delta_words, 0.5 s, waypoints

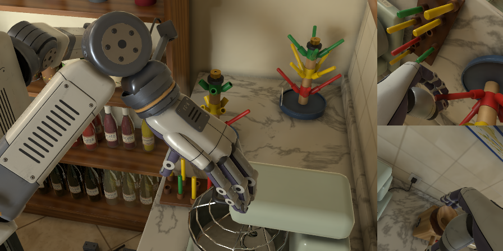R 19 414 390, 0 100 0, 93 0 -36, 96, tips 15 -12 123, 21 106 124, 4 106 125, -13 107 122, -28 104 102. L 50 816 989, 67 49 56, -11 -68 73, 4, tips 14 -37 124, 24 -56 125, 5 -56 125, -10 -42 56, -22 -42 51. Base. Camera 969, -1 63 78, 100 1 0

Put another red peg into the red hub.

R right 2 away 2 tipaway 0 L right 2 away 1 ccw 1 close 4t505480493i498510496m500508496r500501501l500500500 B500500500
